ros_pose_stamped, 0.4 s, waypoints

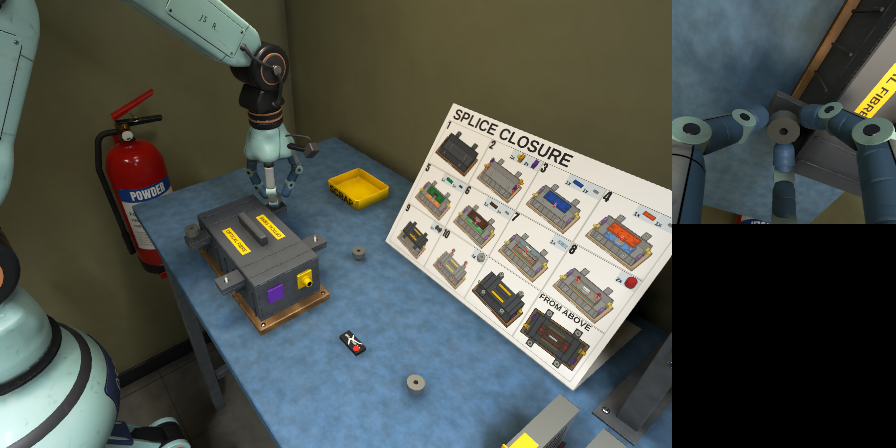R 439 65 113, 0 0 -100, -100 5 0, 28, tips 0 -22 147, 19 11 147, -19 11 147. Base. Camera 121 -600 581, 46 66 -60, 81 -59 -2
pose: {position: {x: 0.4391, y: 0.0647, z: 0.1133}, orientation: {x: 0.691, y: -0.723, z: -0.003, w: 0.001}}
gripper: {position: 0.0276}
thumb: {thumb_x: 0.0000, thumb_y: -0.0221, thumb_z: 0.1466}
index: {index_x: 0.0189, index_y: 0.0108, index_z: 0.1467}
middle: {middle_x: -0.0187, middle_y: 0.0107, middle_z: 0.1468}
base: {forward: 0.0000, left: 0.0000, turn_left: 0.000}

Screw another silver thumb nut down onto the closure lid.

pose: {position: {x: 0.4391, y: 0.0647, z: 0.1113}, orientation: {x: 0.678, y: -0.735, z: -0.003, w: 0.001}}
gripper: {position: 0.0064}
thumb: {thumb_x: 0.0000, thumb_y: -0.0141, thumb_z: 0.1438}
index: {index_x: 0.0096, index_y: 0.0058, index_z: 0.1432}
middle: {middle_x: -0.0093, middle_y: 0.0057, middle_z: 0.1432}
base: {forward: -0.0002, left: -0.0001, turn_left: 0.000}
